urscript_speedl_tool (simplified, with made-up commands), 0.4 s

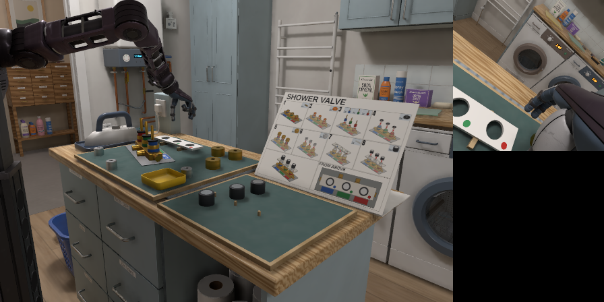R -168 221 1280, -1 100 0, 81 1 59, 61, tips 13 3 105, 20 77 106, 5 76 105, -8 34 55, -18 33 50. Base. Camera 372, 0 27 96, 100 0 0

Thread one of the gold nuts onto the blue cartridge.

speedl(in_tool([-0.169, 0.130, 0.035, 0.00, 0.00, 0.44]), a=5)
rq_move(59)
set_thumb([0.000, 0.003, 0.000])
set_index([0.000, 0.001, -0.003])
set_middle([0.000, 0.000, 0.000])
set_ring([0.000, 0.000, 0.000])
set_little([0.000, 0.000, 0.000])
set_base([0.000, 0.000, 0.000])
